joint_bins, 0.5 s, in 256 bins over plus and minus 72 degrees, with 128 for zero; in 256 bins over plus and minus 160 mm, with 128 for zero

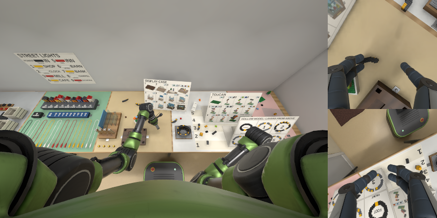R joints 52 -13 131 -34 -94 -129, 223 -499 237, 0 0 -100, 38 93 0, 24, tips 0 -21 146, 12 20 147, -12 20 147. L joints -13 8 81 28 -107 43, 487 73 72, 20 -8 -98, -86 -50 -14, 82, tips 0 50 146, 12 -49 147, -12 -48 147. Torso joints 769. Base. Head 0 59. Camera 101 -1 960, 51 0 -86, 0 -100 0

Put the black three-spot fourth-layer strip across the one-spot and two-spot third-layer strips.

128 128 128 128 128 128 49 128 128 128 128 128 128 128 128 128 124 131 125 86 125 65 82 128 114 128 128 142 128 128 142 128 128 128 128 128 128 128
